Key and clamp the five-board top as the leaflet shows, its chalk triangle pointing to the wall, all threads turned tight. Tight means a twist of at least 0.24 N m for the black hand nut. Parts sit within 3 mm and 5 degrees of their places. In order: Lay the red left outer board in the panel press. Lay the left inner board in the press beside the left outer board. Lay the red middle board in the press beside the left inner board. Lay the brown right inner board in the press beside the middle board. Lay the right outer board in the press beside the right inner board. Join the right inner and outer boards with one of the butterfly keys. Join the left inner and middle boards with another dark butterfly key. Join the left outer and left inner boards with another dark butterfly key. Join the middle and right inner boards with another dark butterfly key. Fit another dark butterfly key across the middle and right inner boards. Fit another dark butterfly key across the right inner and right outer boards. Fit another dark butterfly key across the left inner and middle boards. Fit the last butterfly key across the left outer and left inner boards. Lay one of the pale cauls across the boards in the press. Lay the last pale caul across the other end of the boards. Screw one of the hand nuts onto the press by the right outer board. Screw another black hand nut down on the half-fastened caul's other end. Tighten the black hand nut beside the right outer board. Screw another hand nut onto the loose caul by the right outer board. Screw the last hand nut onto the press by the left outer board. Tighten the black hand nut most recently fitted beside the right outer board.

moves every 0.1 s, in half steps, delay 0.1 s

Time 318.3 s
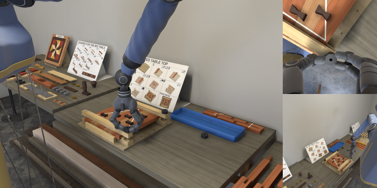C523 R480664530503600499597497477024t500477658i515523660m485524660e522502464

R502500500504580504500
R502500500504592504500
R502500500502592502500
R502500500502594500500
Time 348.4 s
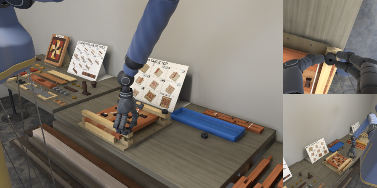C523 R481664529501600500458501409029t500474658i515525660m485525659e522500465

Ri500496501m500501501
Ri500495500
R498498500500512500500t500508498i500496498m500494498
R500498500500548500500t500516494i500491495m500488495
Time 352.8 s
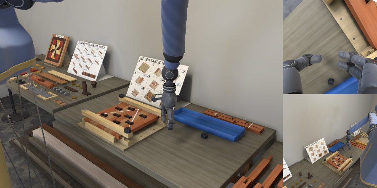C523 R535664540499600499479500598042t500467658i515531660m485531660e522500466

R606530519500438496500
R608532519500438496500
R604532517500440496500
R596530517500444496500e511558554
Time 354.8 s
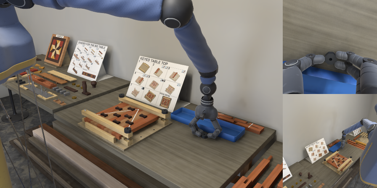C523 R576684547500600499415501553030t500473658i515526659m485525660e525523484

Rt500514492i500486494m500486494
Rt500500501i500500501m500500501
Rt500505499i500496499m500496499
Rt500512496i500491496m500490496
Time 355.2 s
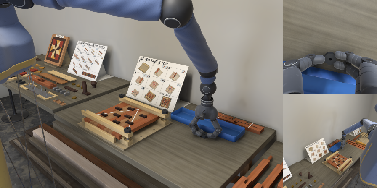C523 R577684547500600499415501553025t500474658i515522659m485522660e525523484

Rt500518491i500486493m500486493
hold
Rt500518491i500484493m500484492
hold
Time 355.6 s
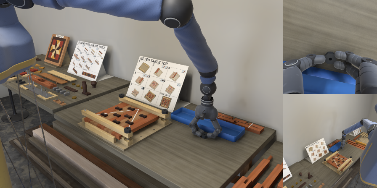C523 R577684547500600499415501553024t500476658i515522660m485522660e525523484

hold
R492486500500496500500
R484472502500490500500
R464456508500474500500t500516492i500484492m500484492
R440446515500456500500
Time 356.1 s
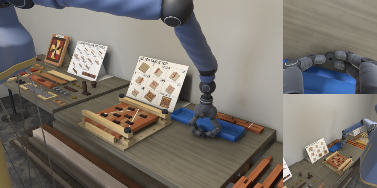C523 R574680548500600499412501547023t500476658i515523660m485522660e525519481

R418442521500438500500t500515492i500485492m500485492
R402444525500424500500i500485493
R394444527500418502500t500515493i500486493m500485493
R394446527500418502500
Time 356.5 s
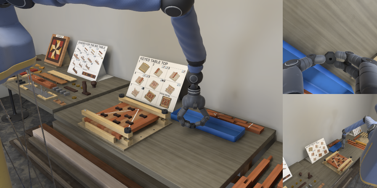C523 R555668552502600499400502498023t500476658i515522660m485522660e525510474

R394450527500418502500
R392450529498416502500
R390454529498416502500
R390460527500416502500t500514493m500486492
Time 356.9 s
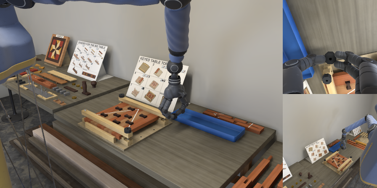C523 R532657559502600500422501438023t500476658i515522660m485522661e524506472

R392470527500418502500t500513494m500486493
R390478527498416502500i500487493
R392488527498418502500
R392494529500418502500
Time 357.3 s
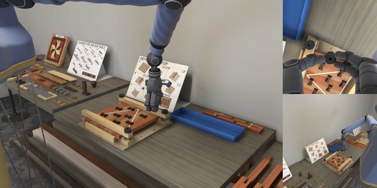C523 R509651565502600500475500403023t500476658i515522660m485522661e525510476

R390496527500416502500
R390498525498416502500
R392498525498418500500e507544554
R390500527500418500500
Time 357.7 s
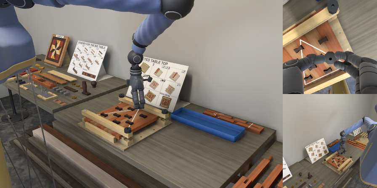C523 R482651572501600500546500411023t500476658i515522660m485522661e526520486

R388500530500416500500
R388502528500416500500
R392504525500416502500
R390506525498416502500
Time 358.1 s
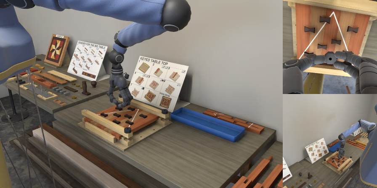C523 R462652578501600501587500451023t500476658i515522660m485522661e526533502

R392506525498418500500
R392508527500418500500e477564598
R390508525500418500500
R394508525500420500500
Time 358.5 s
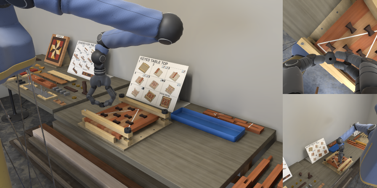C523 R435654585500600501598499522023t500476658i515522660m485522661e521549525

R404514521500428500500e467534608
R422518517500442500500e475498608
R450516513500462500500e485488574
R472512506500478500500e492492536
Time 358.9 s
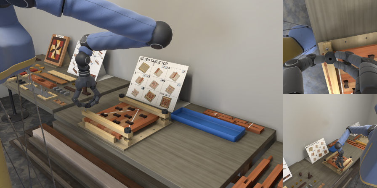C523 R419658589501600501580499561023t500476658i515522660m485522661e514553549

R488504498e500494506
hold
R496498498500500500500
hold
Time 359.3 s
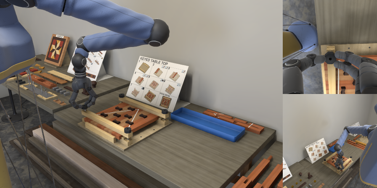C523 R417659589501600501576499565023t500476658i515522660m485522661e513553551

R498498500500498500500
R500502502502494498500e502486494
R500506502504490496500e500482504
R498506500502492496500
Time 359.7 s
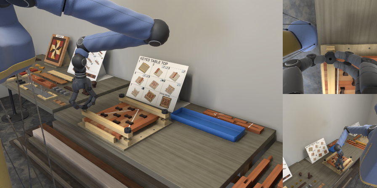C523 R417660590502600502573498568023t500476658i515522660m485522661e513551553

R498508496e504492502
R500506498e506484502
R500508498i500486493m500485492e506486500
R498508498e506492496
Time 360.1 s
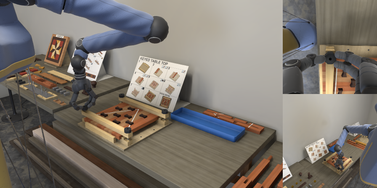C523 R417661590503600502571496570024t500476658i515522660m485522660e513549555

Rt500516494i500485493m500484492e504498492
Rt500517493i500484492m500484491
Rm500483491
R498506498500500500500
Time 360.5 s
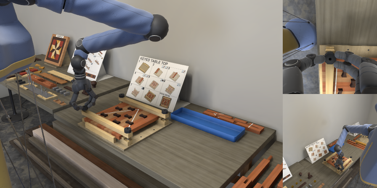C523 R417661590503600502571496570024t500476658i515522660m485522660e513548556

R500502498e506494492
R500498498e508482500
R498492498e510478502
R496486500e510474504
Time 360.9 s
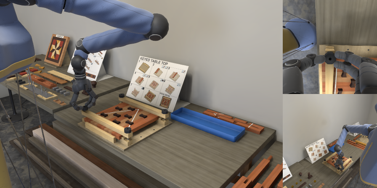C523 R418662590503600502571496570024t500476658i515522660m485522660e513546557

R496490498e508482500
R498494498500500500500t500515493i500485492m500484491e506492492
hold
Rm500485492
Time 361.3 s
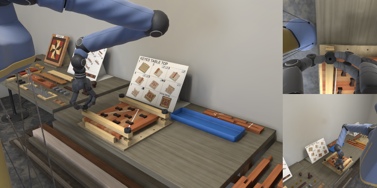C523 R418660590503600502571497570024t500476658i515522660m485522660e514544558

Rt500515494
hold
Rt500514494i500486493
R496500500
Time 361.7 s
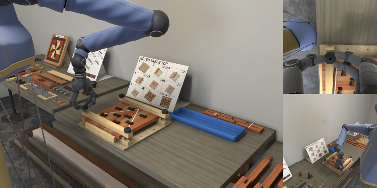C523 R418660590502600502571497570024t500476658i515522660m485522660e514544558

R496502500500500502500
R498504498
R498506498
R498508500
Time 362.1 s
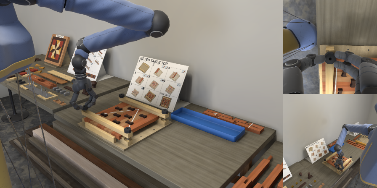C523 R418661590502600502571497570024t500476658i515522660m485522660e514544557

R498506500
hold
R496500498
hold
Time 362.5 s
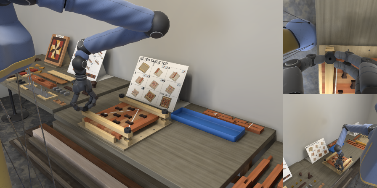C523 R418662590502600502571497570024t500476658i515522660m485522660e514545557

hold
R494500500498540502500
R494502500498580504500
R494502502498594504500e502504486
R494502502498594502500
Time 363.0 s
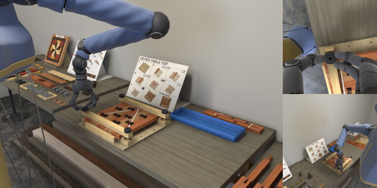C523 R418662590501600501593499538024t500476659i515522660m485522660e514546556

R494502502500596500500
R496502502500596500500
R496502502500594502500e504500486
R496502502500594500500
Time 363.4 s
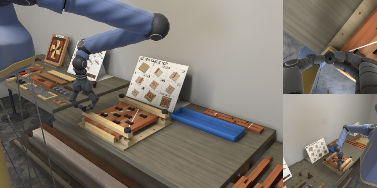C523 R418663590501600501591500459024t500476659i515522660m485522660e514547555

R496502502500596500500
R498502502502594500500
R498502502502596500500
R498502502500596502500e504500486
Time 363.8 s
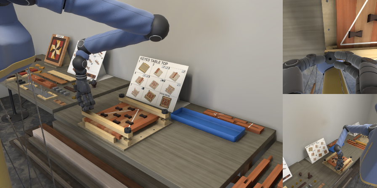C523 R418663590502600501549500413024t500476659i515522660m485522660e513549554

R500502500500594502500
R500502500502592500500
R500502500502592498500
R500502500500594500500e502504488
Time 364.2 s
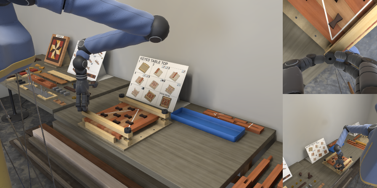C523 R418663590501600501479501402024t500476659i515522660m485522660e513550553

R500502498500596500500
R500500498502594500500
R500500496502594500500e502502484
R498502496500594500500
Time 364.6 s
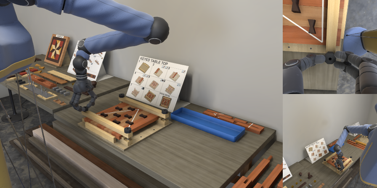C523 R418663590501600501420501441024t500476659i515522660m485522660e514551551

R498502496500596500500
R498500496500596498500
R498500494500594498500e502502492
R496502494500594500500
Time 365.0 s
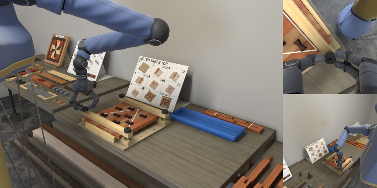C523 R418663590501600500400501510024t500476659i515522660m485522660e513552550

R496502494500594500500
R496500494500594500500
R494500494500592500500e502502490
R494500494498594500500
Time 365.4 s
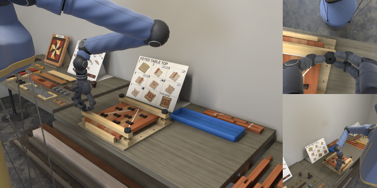C523 R418663590500600501431500573024t500476659i515522660m485522660e513553549

R494500496498596500500
R492500496500594498500t500511495i500489495m500488494
R492500496500594498500t500504498i500496498m500496498e502504494
R492502496500588500500t500499500i500501500m500501500e504500492
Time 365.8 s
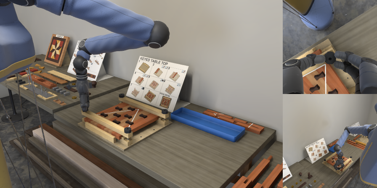C523 R418663590501600501497499600024t500476659i515522660m485522660e513555548

R492502498500554500500t500498500i500502500m500502500e502502492
R494500498498518500500t500496500i500503500m500503500
Rt500495500i500505500m500504500
R496498498500500500500t500493500i500509500m500508500
